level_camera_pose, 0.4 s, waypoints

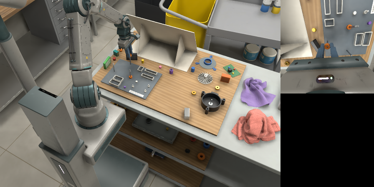R -99 1075 1207, 14 99 -8, -46 0 -89, 19. Base. Camera 1180, -3 77 64, 100 3 0
R475769552514599492454500411019 B500500500

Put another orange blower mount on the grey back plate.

R475777552514599493454500411009
